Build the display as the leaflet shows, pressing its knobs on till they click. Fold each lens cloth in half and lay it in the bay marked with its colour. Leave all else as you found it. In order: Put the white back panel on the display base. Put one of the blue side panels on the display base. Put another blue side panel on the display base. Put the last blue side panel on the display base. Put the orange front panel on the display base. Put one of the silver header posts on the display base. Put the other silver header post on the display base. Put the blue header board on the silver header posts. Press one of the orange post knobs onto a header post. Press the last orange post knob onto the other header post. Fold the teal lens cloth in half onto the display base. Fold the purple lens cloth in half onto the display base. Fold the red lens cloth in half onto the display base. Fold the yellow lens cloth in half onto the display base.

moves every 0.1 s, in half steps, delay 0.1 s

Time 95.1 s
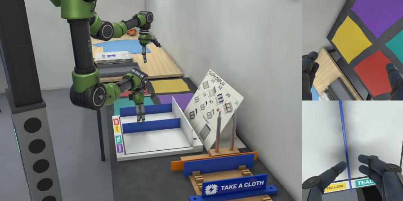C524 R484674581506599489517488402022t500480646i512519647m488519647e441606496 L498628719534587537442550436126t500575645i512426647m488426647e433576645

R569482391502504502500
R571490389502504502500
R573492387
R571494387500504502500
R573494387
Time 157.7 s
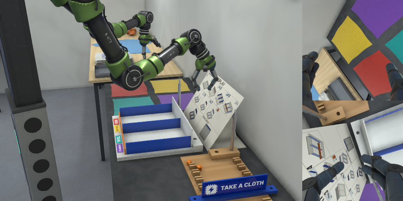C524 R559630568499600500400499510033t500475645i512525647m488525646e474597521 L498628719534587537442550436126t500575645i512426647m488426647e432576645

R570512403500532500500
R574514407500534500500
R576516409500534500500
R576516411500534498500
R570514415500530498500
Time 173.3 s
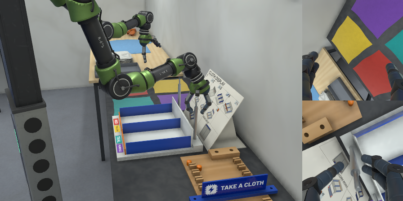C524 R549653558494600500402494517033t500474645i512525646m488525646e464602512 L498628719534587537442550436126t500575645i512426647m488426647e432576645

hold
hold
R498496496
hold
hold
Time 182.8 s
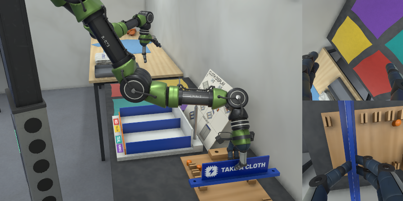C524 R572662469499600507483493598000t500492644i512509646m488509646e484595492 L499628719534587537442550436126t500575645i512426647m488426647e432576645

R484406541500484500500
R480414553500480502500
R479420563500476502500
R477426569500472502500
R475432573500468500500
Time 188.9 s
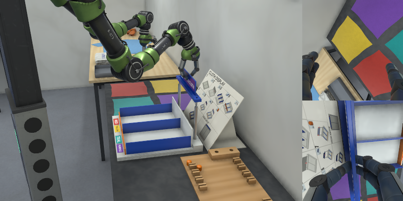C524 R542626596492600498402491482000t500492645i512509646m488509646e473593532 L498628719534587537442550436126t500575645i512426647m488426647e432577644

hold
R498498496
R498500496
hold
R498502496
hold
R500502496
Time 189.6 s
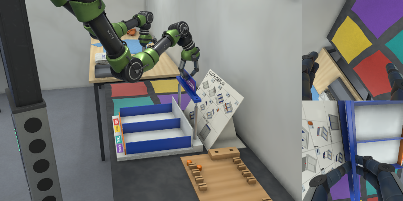C524 R542626596492600498402491482000t500492645i512509646m488509646e473593532 L498628719534587537442550436126t500575645i512426647m488426647e432577644

R500502498
R500502498
R498502498
hold
R498500496
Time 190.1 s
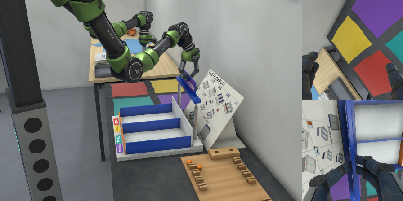C524 R542627596492600498402491482000t500492645i512509646m488509646e473593532 L498628719534587537442550436126t500575645i512426647m488426647e432577644

hold
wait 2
R500498496
R500500498
R498504498
R498506498
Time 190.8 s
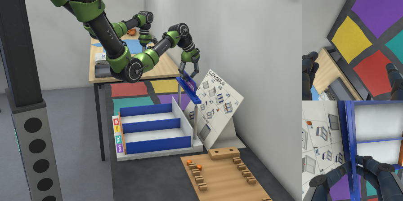C524 R542628596492600498402491482000t500492645i512509646m488509646e473593531 L498628719534587537442550436126t500575645i512426647m488426647e432577644

R498508496
R498510496t500519490m500481490
R498512496
R500512496
R500510496
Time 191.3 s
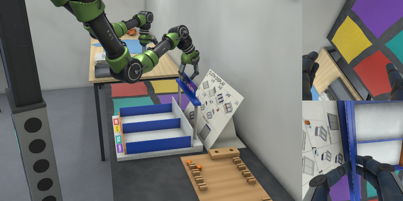C524 R542631596492600498402491482000t500492645i512509646m488509646e473594531 L498628719534587537442550436126t500575645i512426647m488426647e432577644

R500510496
R498510498
R498508498
R498506498
R498504496
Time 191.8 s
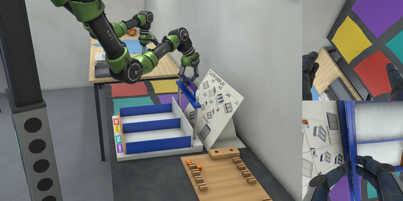C524 R542633596492600498402491482000t500492645i512509646m488509646e472594531 L498628719534587537442550436126t500575645i512426647m488426647e432577644

hold
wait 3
R500502498t500510496i500490496m500490496
Rt500500501i500499500m500499500
Rt500498500i500501500m500501500
Rt500497500i500503500m500503500
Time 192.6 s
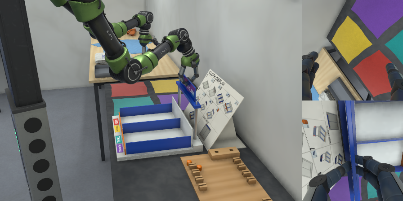C524 R542633596492600498402492482001t500491645i512509646m488509646e472594531 L498628719534587537442550436126t500575645i512426647m488426647e432576645

Rt500497499i500504499m500504499
Rt500492500i500509500m500508500
Rt500488500i500511500m500511500
Ri500509501
hold
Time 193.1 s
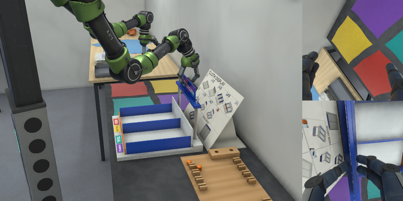C524 R542634596492600498402491482017t500483645i512517646m488517646e472594531 L499628719534587537442550436126t500575645i512426647m488426647e432576645

hold
hold
R500498496
R500496496
hold
hold
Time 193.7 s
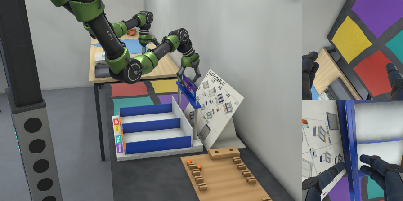C524 R542634596492600498402491482029t500476645i512522646m488522646e472594531 L498628719534587537442550436126t500575645i512426647m488426647e432576644

hold
R498482498
R498464498
R498440498
R498426490500502500500
R496432462500506500500
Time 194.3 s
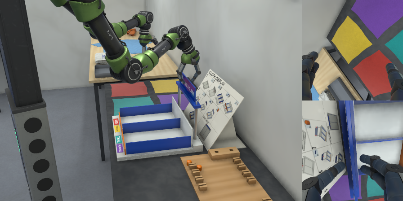C524 R542629596492600498402492482029t500476645i512522646m488522646e473594531 L498628719534587537442550436126t500575645i512426647m488426647e432576644

R493450432500510498500
R490476402500512496500
R489496386500514496500
R489508380500516496500
R487512380500516496500
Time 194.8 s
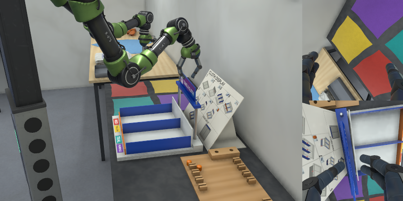C524 R541620582494600499401494488029t500476645i512522646m488522646e470597525 L498628719534587537442550436126t500575645i512426647m488426647e432577644

R487514380500516496500
R487516380500516494500
R489518380498516494500
R489524382498516496500
R489534386498514496500
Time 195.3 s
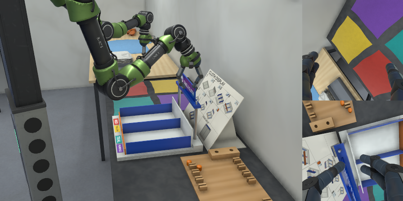C524 R539623558497600500400497500029t500476645i512522646m488522646e460603511 L498628719534587537442550436126t500575645i512426647m488426647e432576645

R491546392500510496500
R492560400500508496500
R494572408
R496586418
R497594428500498500500
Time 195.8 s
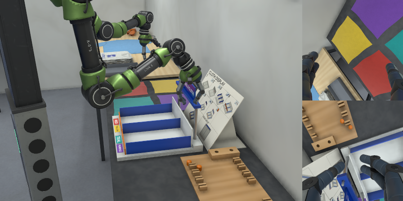C524 R538633536500600500400500507029t500476645i512522646m488522646e447605500 L498628719534587537442550436126t500575645i512426647m488426647e432576645

R499598434500496500500
R499600438500496498500
R498604442500496498500
R498608450
R498610462
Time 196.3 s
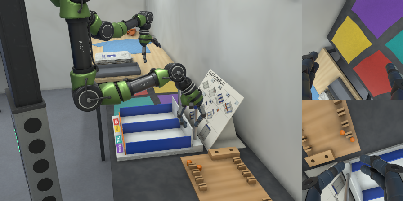C524 R538654522499600500400499505029t500476645i512522646m488522646e439606496 L498628719534587537442550436126t500575645i512426647m488426647e433576645

R499612474500498498500
R497608484
R498600492
R498580496
R498560498
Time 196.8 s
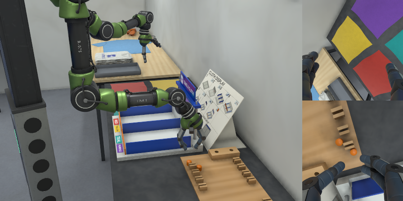C524 R538677517500600500400500504029t500476645i512522646m488522646e438605496 L498628719534587537442550436126t500575645i512426647m488426647e433576645

R498536498
R498518498500500500500
hold
hold
hold
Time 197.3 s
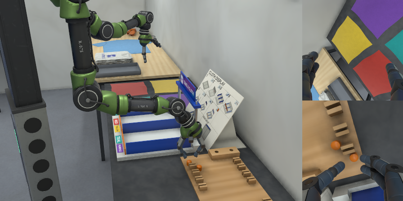C524 R538685517500600500400500504029t500476645i512522646m488522646e440606497 L498628719534587537442550436126t500575645i512426647m488426647e433576645

hold
hold
R498498500
hold
hold
R498500500
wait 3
R500502498
R500506498
R500512498
R498516498
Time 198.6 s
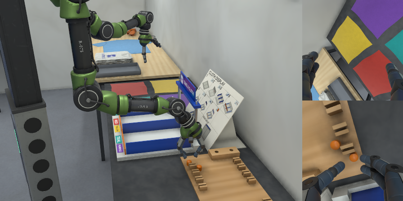C524 R538686517500600500400500504029t500476645i512522646m488522646e440606497 L498628719534587537442550436126t500575645i512426647m488426647e433576645

R498520498
R498522498
R500524498
R500522498
R500522498
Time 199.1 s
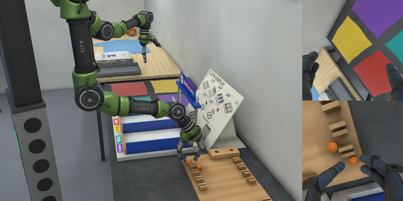C524 R538690517500600500400500504029t500476645i512522646m488522646e441606497 L498628719534587537442550436126t500575645i512426647m488426647e433576645

R498520500
R498518498
R498512500
R498508498
hold
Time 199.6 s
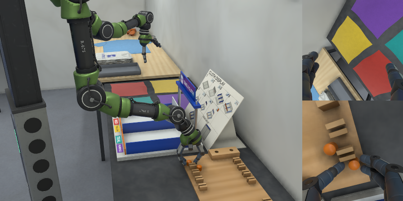C524 R538694517500600500400500504029t500476645i512522646m488522646e443606498 L498628719534587537442550436126t500575645i512426647m488426647e433576645

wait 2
Rt500503500i500496500m500497500
Rt500504500i500495500m500496500
Rt500504500
Rt500504500i500495500m500496500
Rt500504500i500495500m500496500
